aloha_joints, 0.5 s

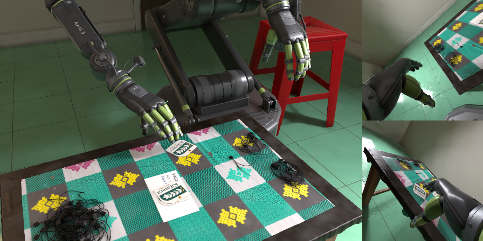R joints -43 73 -1 109 -11 8 65, 344 -354 422, 29 18 -94, 81 48 34, 96, tips 15 -12 123, 21 106 124, 4 107 125, -12 107 122, -28 102 103. L joints 19 -5 -51 124 -19 -115 41, 358 -25 553, 0 0 -100, -100 0 0, 96, tips 15 12 123, 21 -106 124, 4 -106 125, -13 -107 122, -28 -104 102. Torso joints 75. Camera 976 -563 901, -77 32 -55, 39 92 0
[0.340, -0.094, -0.886, 2.157, -0.325, -2.008, 0.710, 1.00, 0.015, 0.012, 0.123, 0.021, -0.106, 0.124, 0.004, -0.106, 0.125, -0.013, -0.107, 0.122, -0.028, -0.104, 0.102, -0.752, 1.281, -0.014, 1.895, -0.192, 0.131, 1.141, 1.00, 0.015, -0.012, 0.123, 0.021, 0.106, 0.124, 0.004, 0.107, 0.125, -0.012, 0.107, 0.122, -0.028, 0.102, 0.103, 0.075]

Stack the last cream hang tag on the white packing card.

[0.340, -0.094, -0.886, 2.157, -0.326, -2.008, 0.711, 1.00, 0.015, 0.012, 0.123, 0.021, -0.106, 0.124, 0.004, -0.106, 0.125, -0.013, -0.107, 0.122, -0.028, -0.104, 0.102, -0.713, 1.246, -0.063, 1.873, -0.210, 0.151, 1.116, 1.00, 0.015, -0.012, 0.123, 0.021, 0.106, 0.124, 0.004, 0.107, 0.125, -0.012, 0.106, 0.121, -0.028, 0.104, 0.102, 0.075]
